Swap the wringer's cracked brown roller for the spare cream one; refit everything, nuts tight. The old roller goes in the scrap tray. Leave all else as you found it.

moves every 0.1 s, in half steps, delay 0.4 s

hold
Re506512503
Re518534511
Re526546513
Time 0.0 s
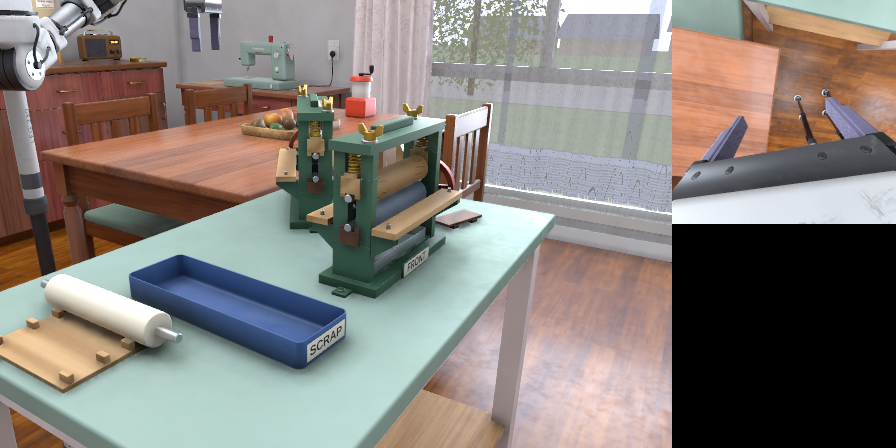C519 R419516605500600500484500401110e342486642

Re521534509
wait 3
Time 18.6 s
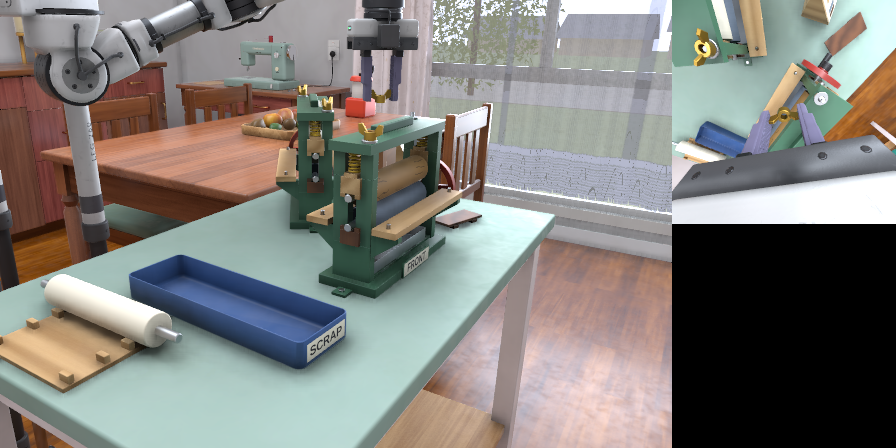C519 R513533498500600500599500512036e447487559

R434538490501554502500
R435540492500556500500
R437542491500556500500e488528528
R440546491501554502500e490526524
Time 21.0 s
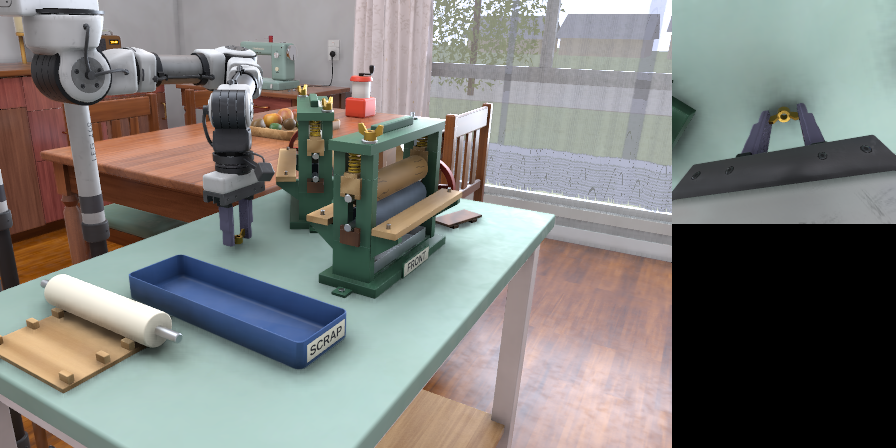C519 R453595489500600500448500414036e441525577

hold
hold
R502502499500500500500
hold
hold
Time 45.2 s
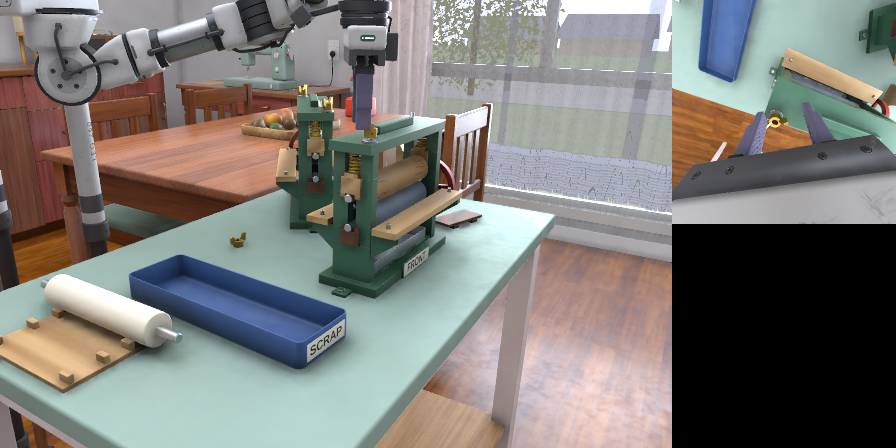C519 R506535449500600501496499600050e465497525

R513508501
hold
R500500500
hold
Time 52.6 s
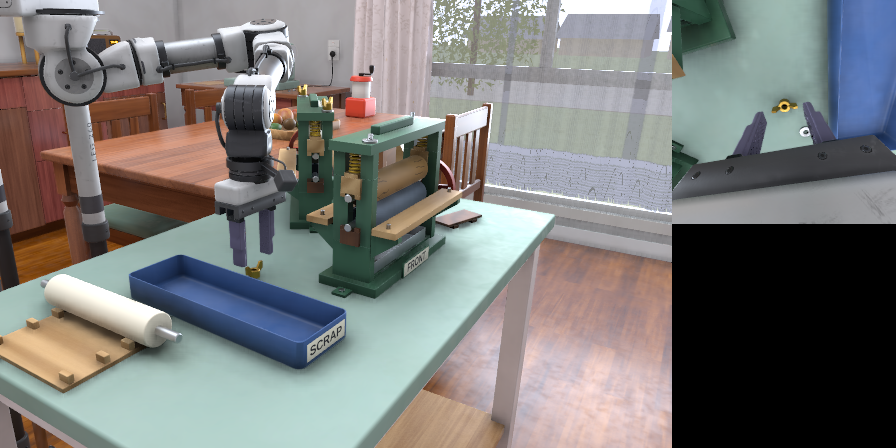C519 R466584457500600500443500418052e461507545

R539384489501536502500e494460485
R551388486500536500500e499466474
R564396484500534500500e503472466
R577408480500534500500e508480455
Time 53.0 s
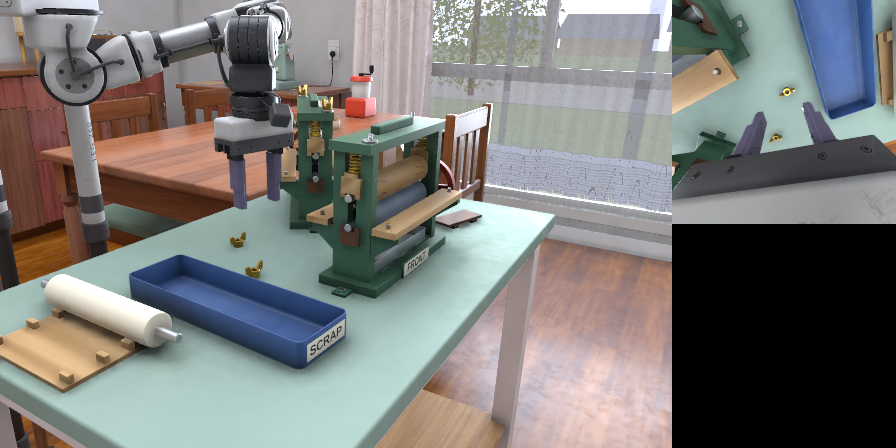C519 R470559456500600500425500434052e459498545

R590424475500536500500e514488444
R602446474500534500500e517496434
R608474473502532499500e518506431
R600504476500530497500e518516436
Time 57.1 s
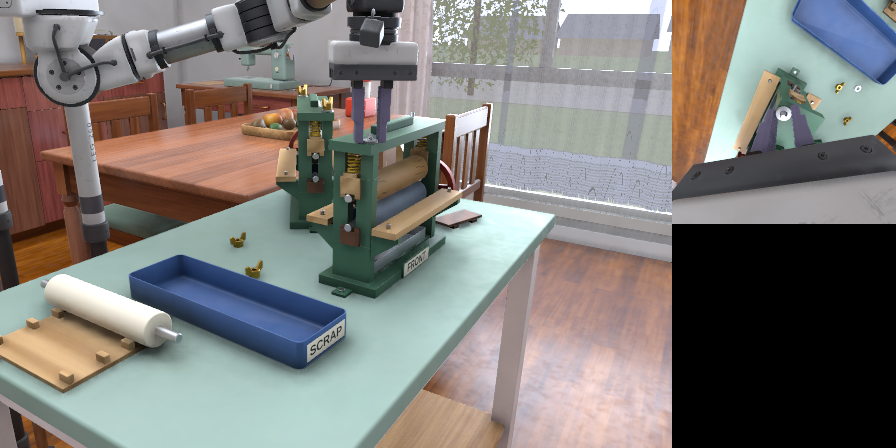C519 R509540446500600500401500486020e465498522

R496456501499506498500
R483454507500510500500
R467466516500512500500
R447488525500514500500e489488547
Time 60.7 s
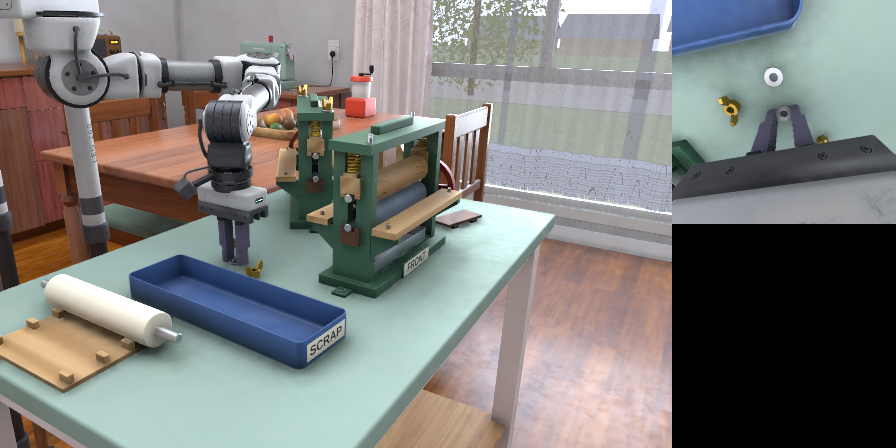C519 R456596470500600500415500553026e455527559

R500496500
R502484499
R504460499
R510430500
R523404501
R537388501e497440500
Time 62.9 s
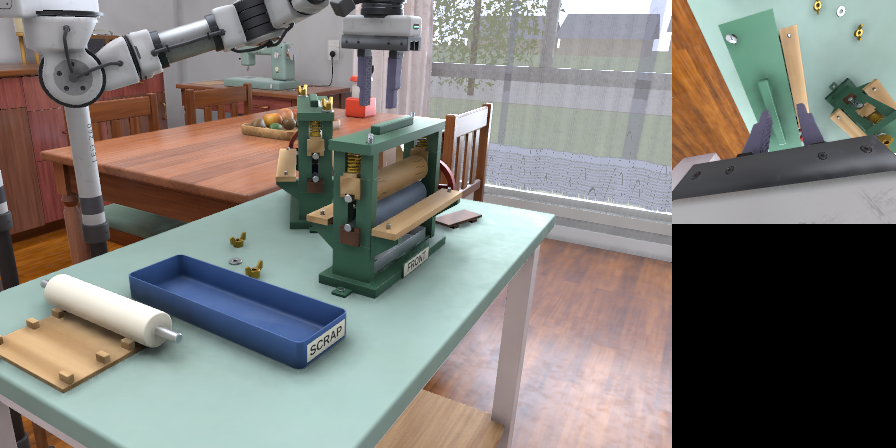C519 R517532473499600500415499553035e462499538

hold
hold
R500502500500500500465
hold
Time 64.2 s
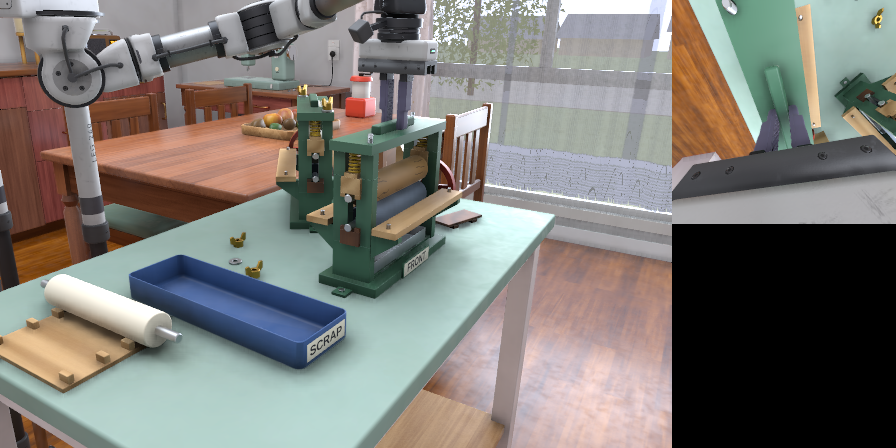C519 R520539474500600500415500553015e462502539

R502450496
R505450487
R513456466e503474452
R520474445e506476432
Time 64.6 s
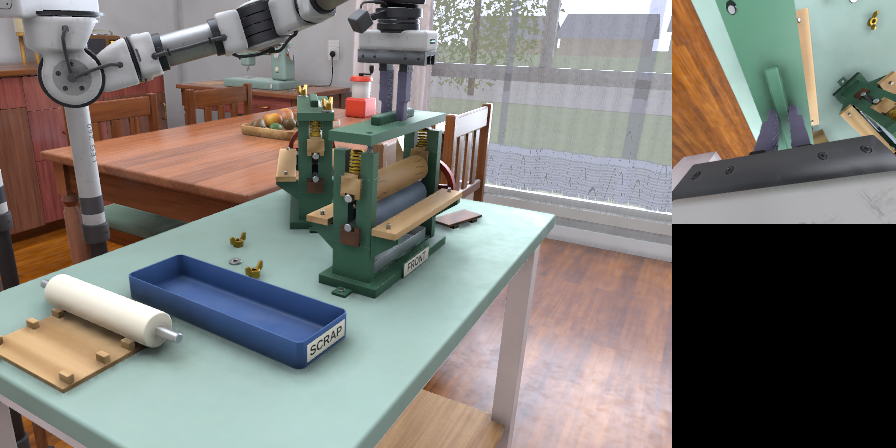C519 R520534474500600500415500553015e462499537

R523500425
R522526411
R517546407
R510556410
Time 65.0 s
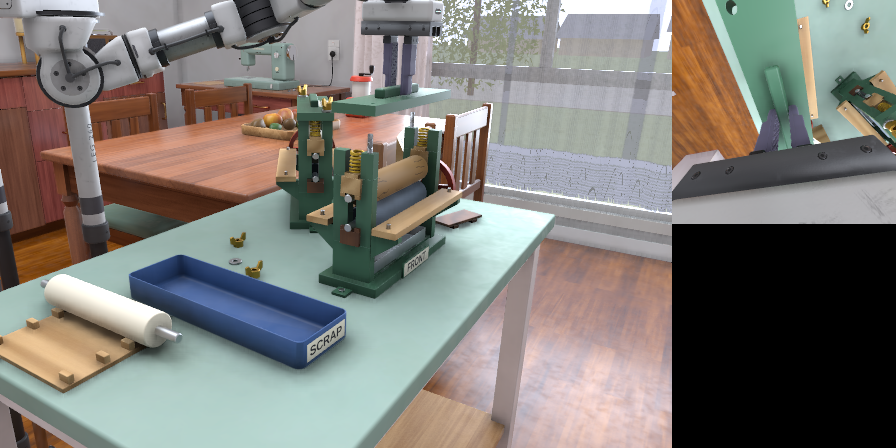C519 R522524469499600500415500553015e463494527

R502562413
R499566415e502532437
R494570419e500530441
R489572422e497532448
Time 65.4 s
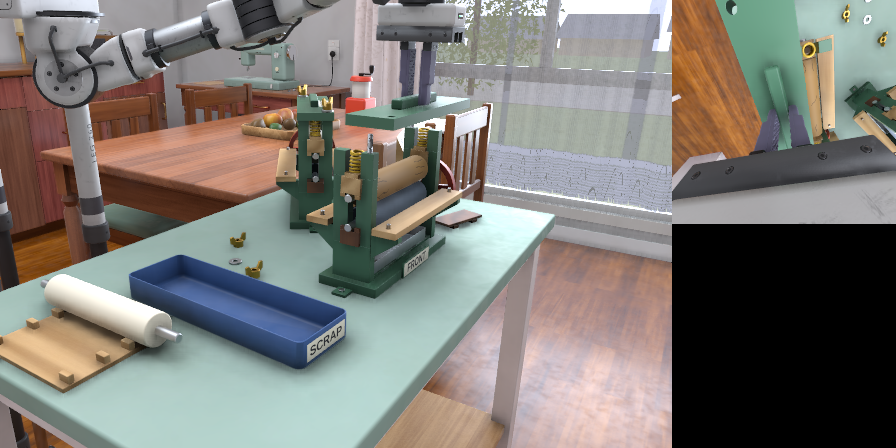C519 R526531451499600500415499553015e466498509

R483574424e497538451
R480576426e495536452
R478578430
R474578432
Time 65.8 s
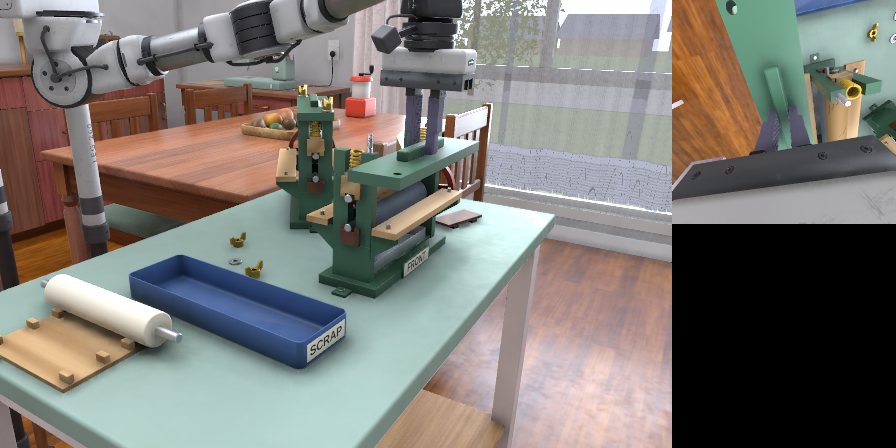C519 R526545433500600500415500553015e466505496

R471580435
R468582442
R469584449
R473580458e493538476
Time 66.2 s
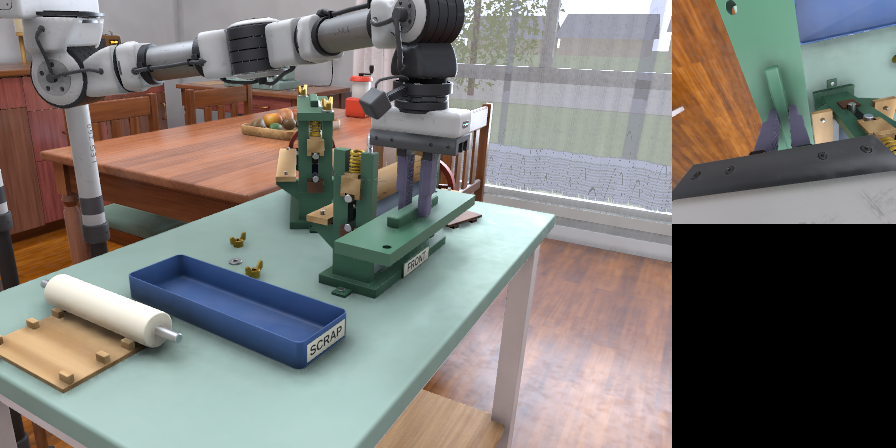C519 R522562418500600500415500553015e465514485

R479568471e493526483
R487550485
R494534495
R499522498
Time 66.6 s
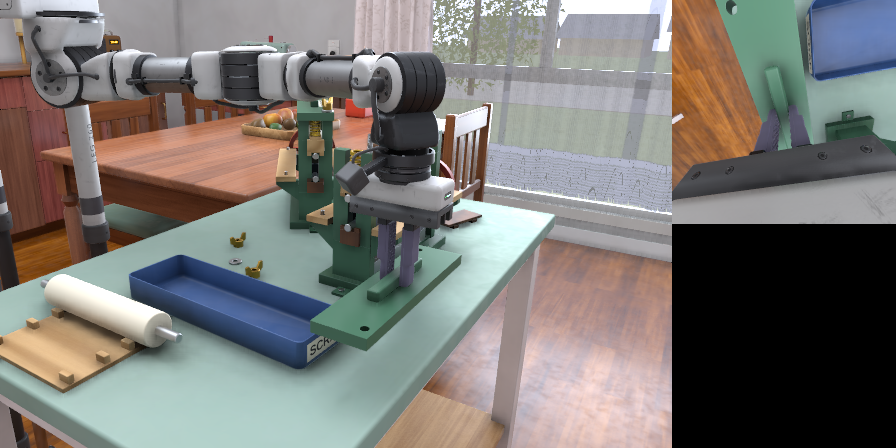C519 R515579405500600500415500553015e463523478

R500516500
R501512502
R501506502
hold
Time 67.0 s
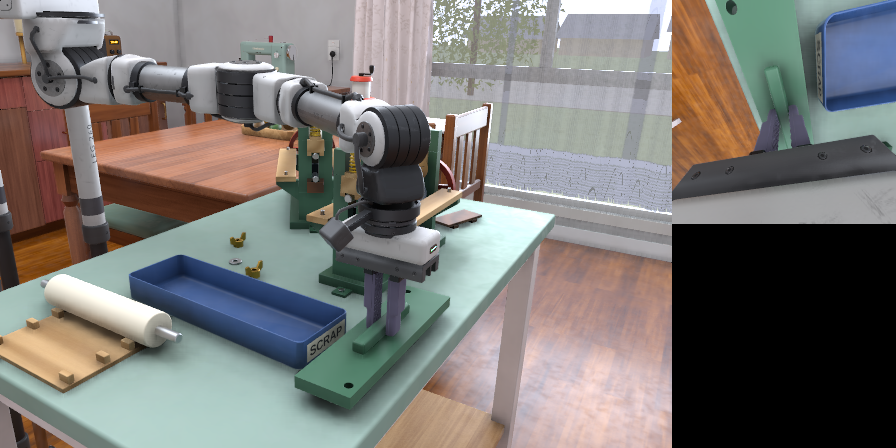C519 R513589402500600500415500553015e462526477

hold
hold
R500500500
R500504500
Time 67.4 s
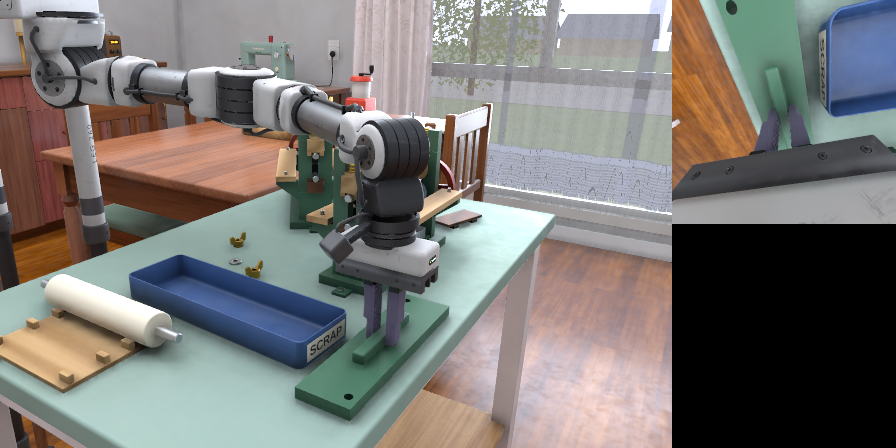C519 R513592403500600500415500553015e462527477

R500506500
R500506500
R500508500
R500500500
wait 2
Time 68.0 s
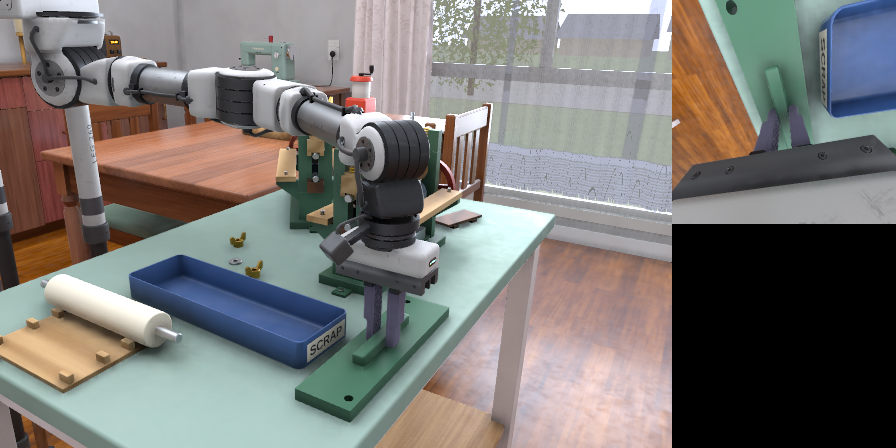C519 R513592403500600500415500553015e462528476

hold
hold
hold
R500500500500500500531
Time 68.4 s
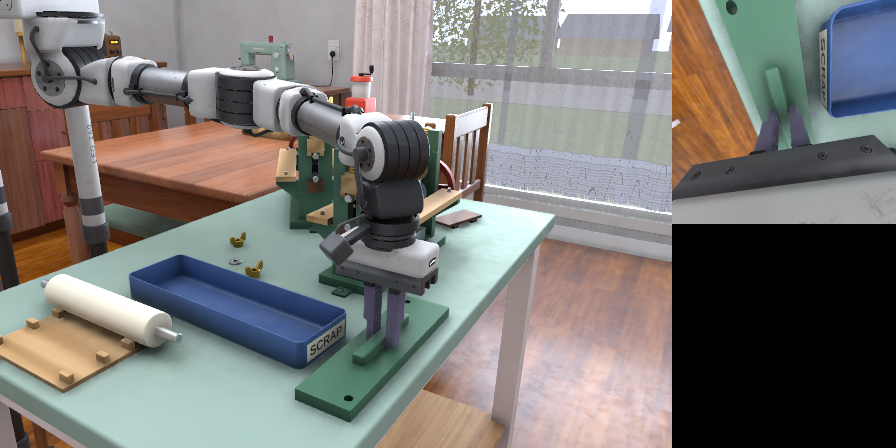C519 R513592403500600500415500553015e462528477

hold
hold
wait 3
R500498500
R500488500
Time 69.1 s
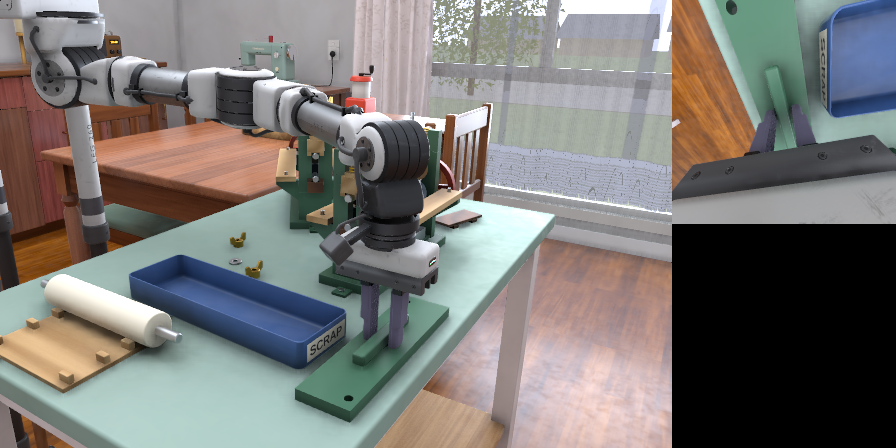C519 R513592403500600500415500553031e462528477

R500472500498498501500
R500454503498488501500
R499440508500476500500
R497420520500460500500
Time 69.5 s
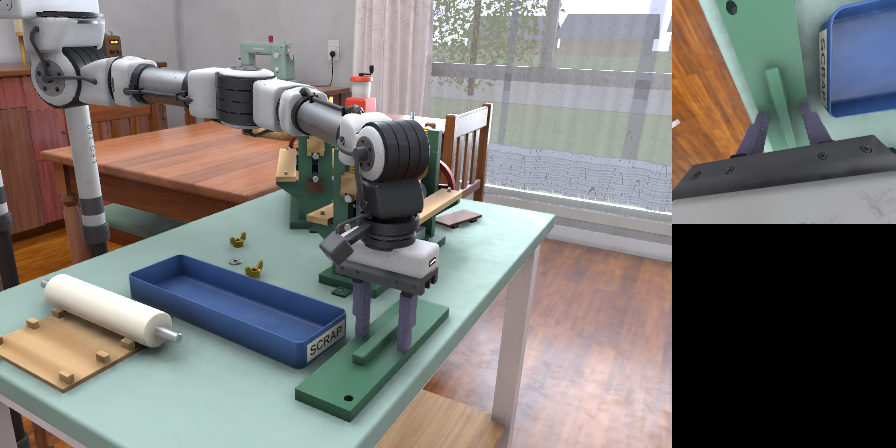C519 R513592403500600500415500553046e462527477

R495402531500448500500e513448542
R492396545500442500500e514438554
R490398551500442500500
R490402559501442502500
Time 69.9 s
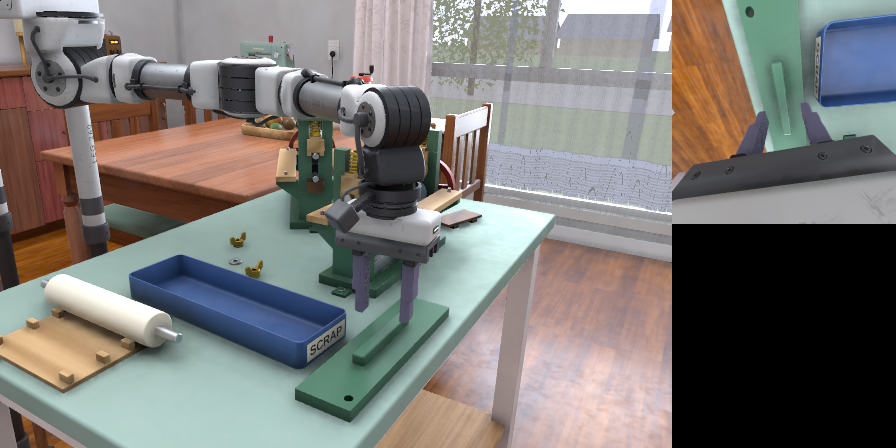C519 R512579404500600499407500538046e464522480

R491402563501442502500
R490406569501440502500
R488410572501440502500e497450568
R487418578500442500500e495450572
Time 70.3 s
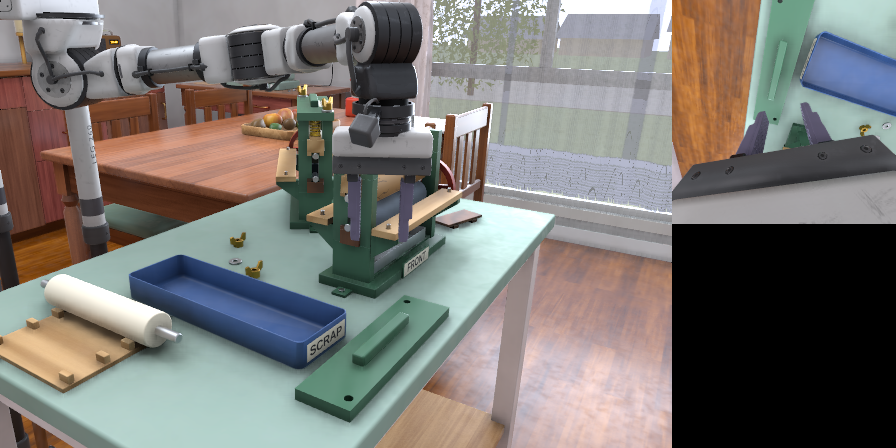C519 R511557415501600499400501496046e466510493

R487428582500442500500e491456577
R487450582500448503500e491472577
R488476577500454503500e492482572
R492516562501458502500
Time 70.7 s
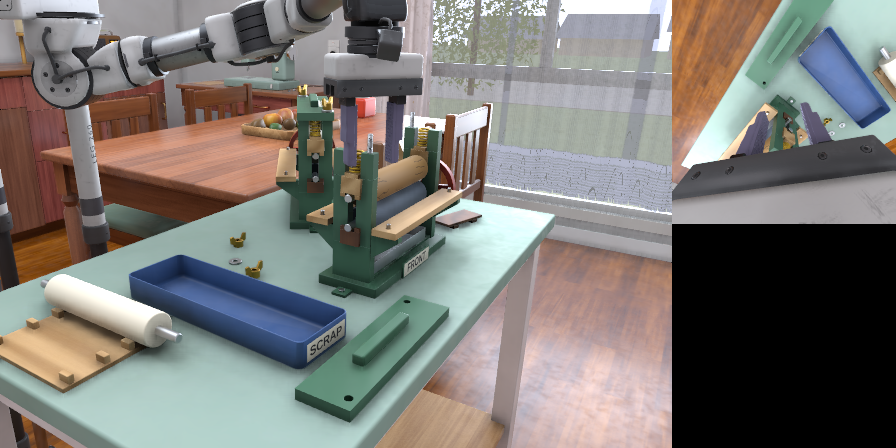C519 R508538430501600500411501454046e466500507

R494546543501460502500
R496562522501468502500
R499564508500476500500
R501562502500488500500
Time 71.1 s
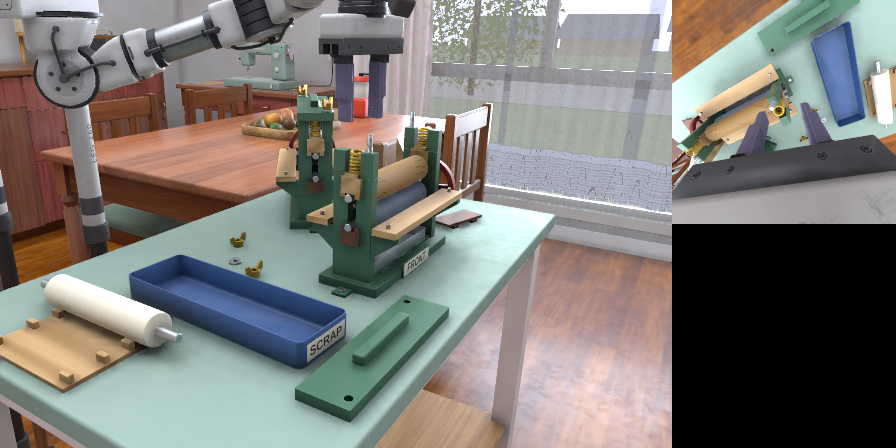C519 R506533446501600500433500426046e464496523

R500560500500496500500e504524509
R500548500
R500532500
R500516500
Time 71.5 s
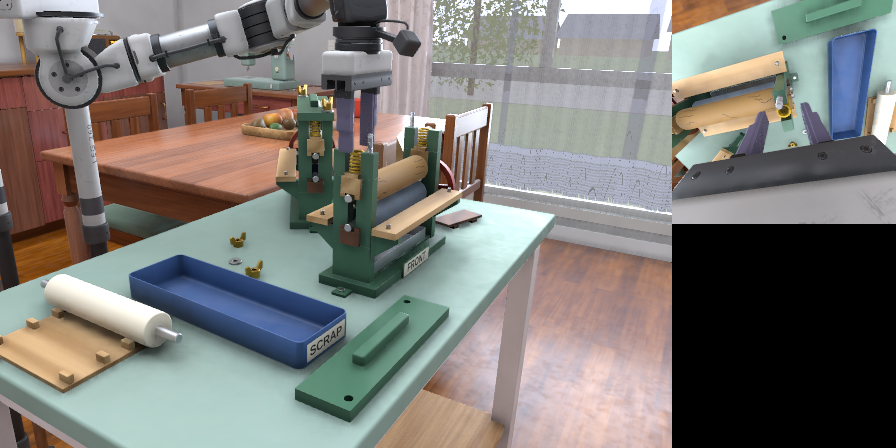C519 R505546449501600500447500415046e465502528

hold
hold
hold
R500500500500500500460
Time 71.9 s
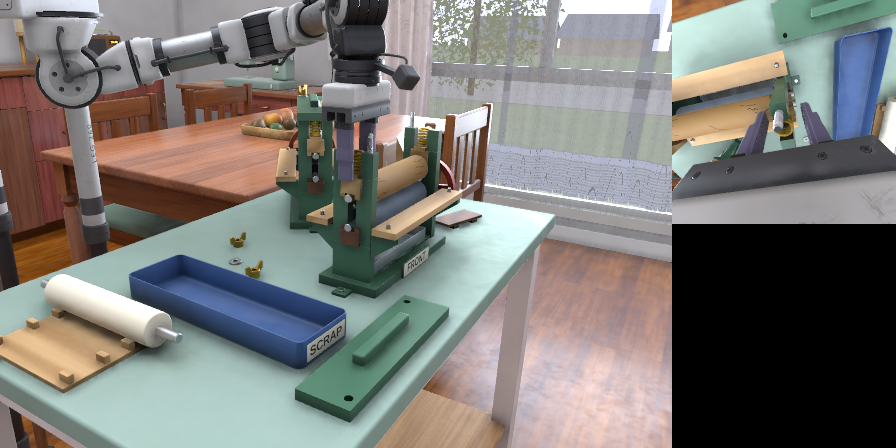C519 R505553449501600500447500415046e466505529

R500500500500500500460
R500500500500500500460
hold
R500500500500500500464
hold
R500492500
R500480500
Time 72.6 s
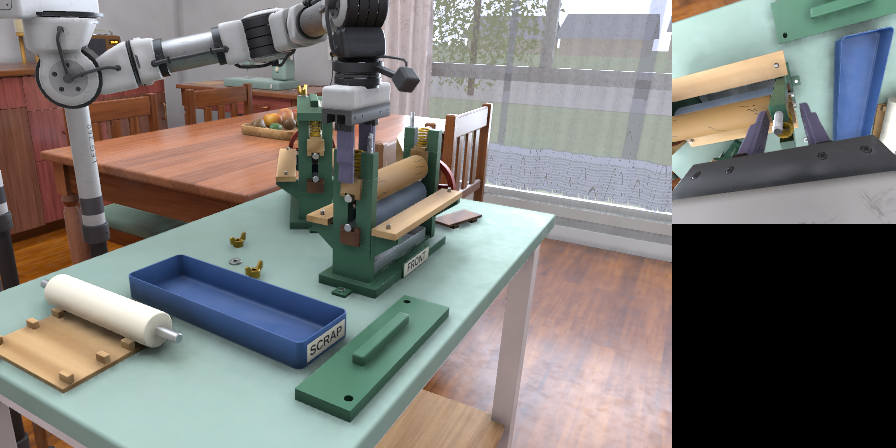C519 R505553449501600500447500415029e466506529

R500460500
R500442500
R499428498e492460489
R499424498e491458487
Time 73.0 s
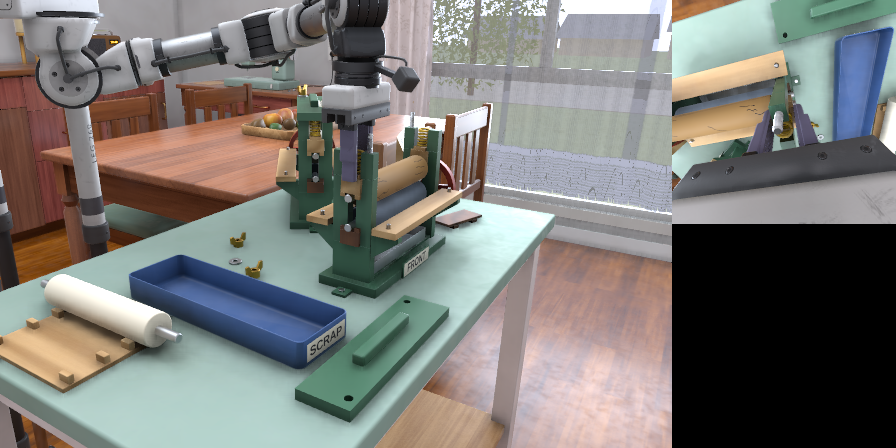C519 R505552449501600500447500415027e466505529

R498428501e490464490
R496440505e491470494
R482462520
R463486538
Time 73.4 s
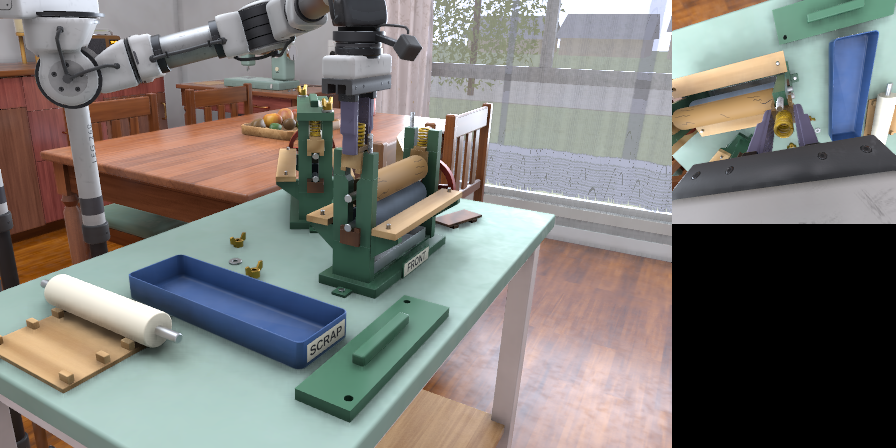C519 R505540449501600500447500415027e464498527

R446514555
R435538568e479516588
R434558569e474522592
R436572565
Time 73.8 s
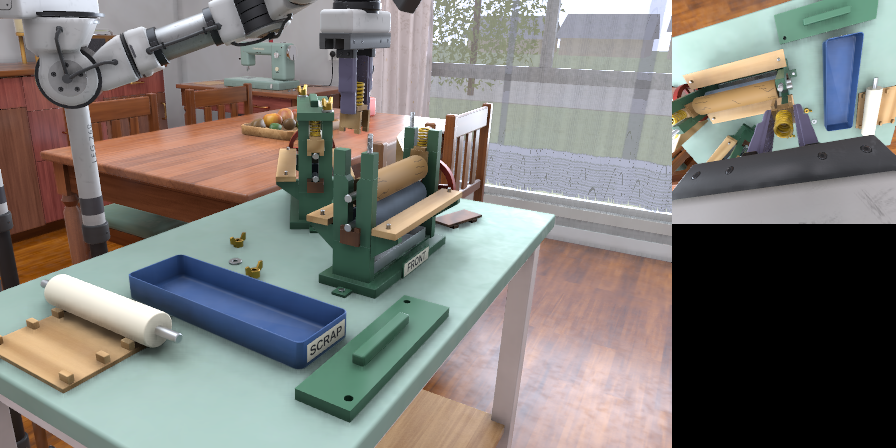C519 R502529451501600500447500415027e462494531

R444584556
R453592551
R460600543e479546554
R467604536e481546545
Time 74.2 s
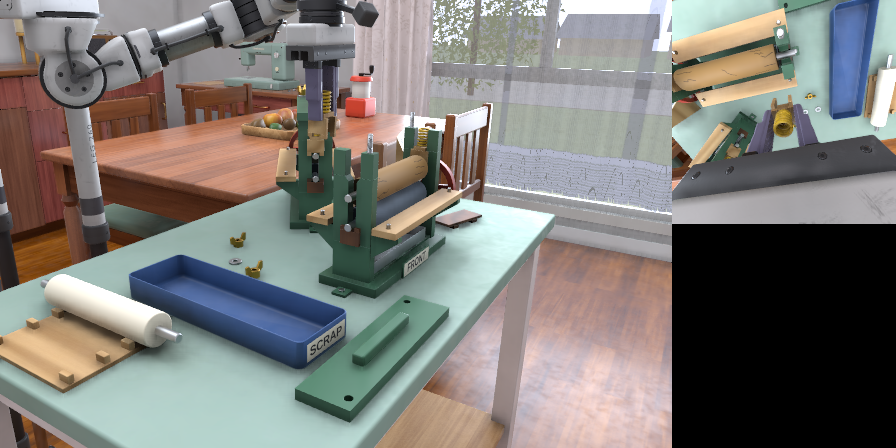C519 R491536463501600500447500415027e458496545

R474608526e487550534
R483610517e491554526
R489604513
R493588507
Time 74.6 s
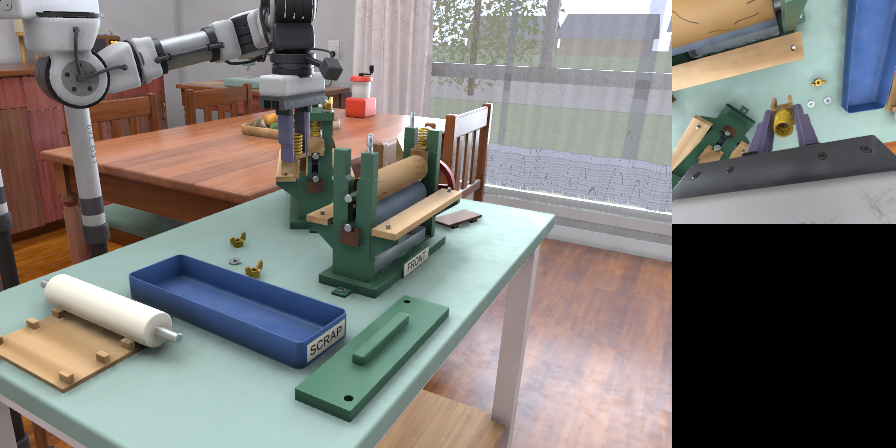C519 R479558475501600500447500415027e453509562

R498562504
R500540500
R500526500
R500518500
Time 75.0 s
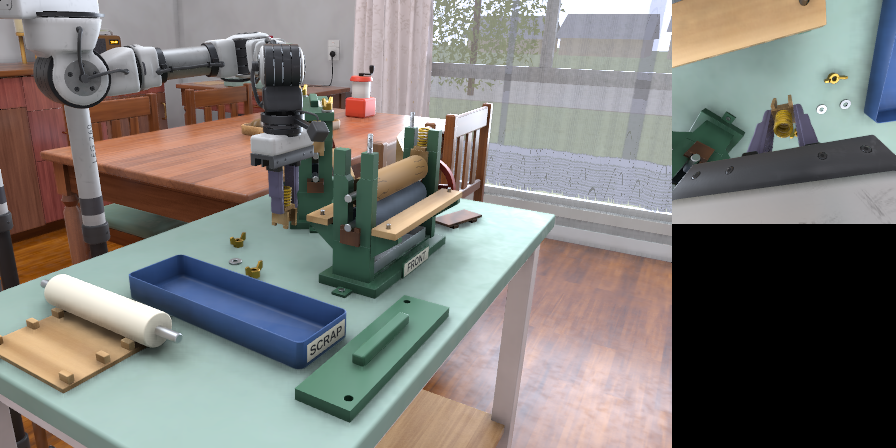C519 R476580479500600500447500415027e451520565

R500512500
hold
R500502500
hold
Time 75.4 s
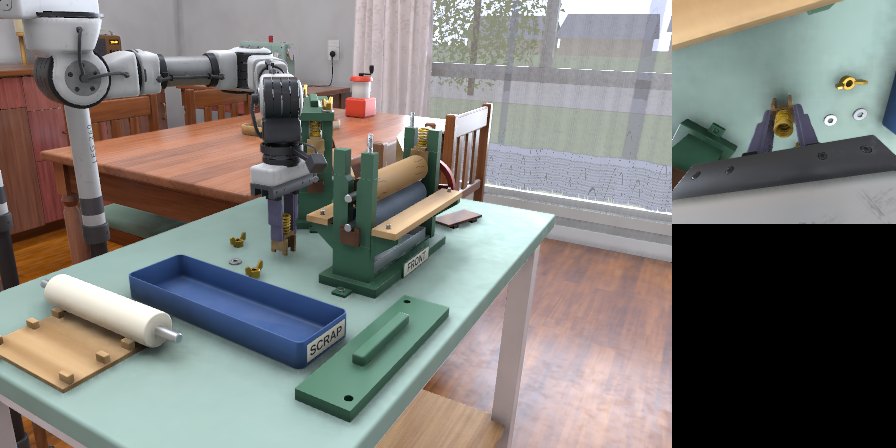C519 R475588479500600500447500415027e451523565

hold
R500502500500500500519
hold
hold
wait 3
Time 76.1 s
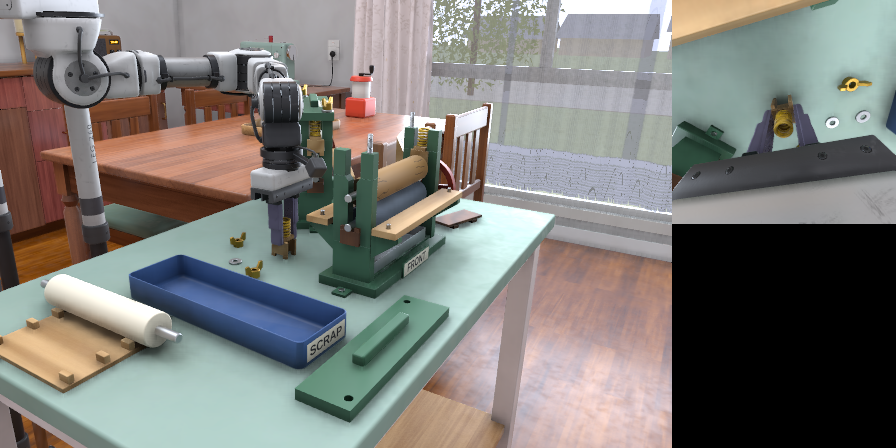C519 R475589479501600499447500415027e451524565

R500494500
R500482500
R500460500
R500436500e499458498
